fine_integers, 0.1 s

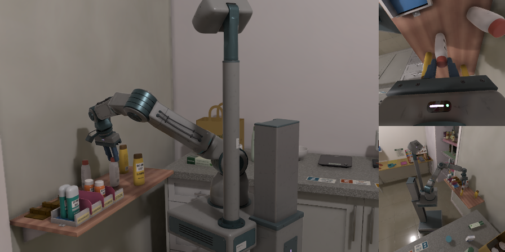R 600 153 1067, 8 -31 -95, 97 25 0, 27. Base. Camera -866 1088 1501, 71 -68 -17, -69 -72 -2
60007,15282,106662,17594,22702,-2853,2701,0,0,0

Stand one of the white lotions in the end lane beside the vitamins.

59830,15459,108049,16441,23459,-2668,1879,-3,1,0
